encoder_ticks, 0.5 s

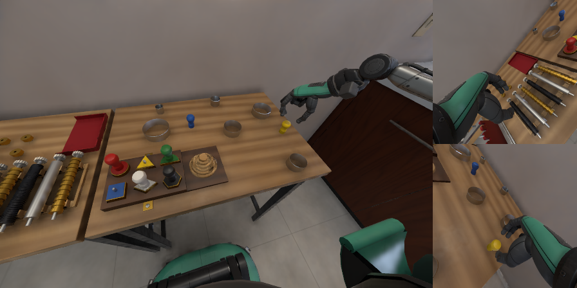R joints 106 95 -93 109 103 -56 -21, 481 -401 82, 0 0 -100, 86 51 1, 41, tips 15 19 124, 24 75 125, 6 75 125, -10 40 66, -22 39 60. L joints 97 106 -65 107 109 -74 -17, 416 474 204, 0 0 -100, -94 34 0, 42, tips 15 -18 124, 24 -76 125, 7 -75 125, -10 -41 66, -22 -39 59. Torso joints 179. Base. Camera 170 -23 397, 60 -21 -77, -26 -96 6
3252,3132,994,3284,3215,1413,1811,41,15,19,124,24,75,125,6,75,125,-10,40,66,-22,39,60,3157,3259,1306,3270,3284,1210,1850,42,15,-18,124,24,-76,125,7,-75,125,-10,-41,66,-22,-39,59,179,0,0,2048

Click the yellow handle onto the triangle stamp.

3198,3125,958,3283,3191,1498,1804,34,15,24,124,24,70,125,7,69,125,-10,40,66,-21,39,60,3157,3259,1306,3270,3284,1210,1849,42,15,-19,124,24,-75,125,7,-75,125,-10,-41,65,-21,-39,59,179,0,0,2048
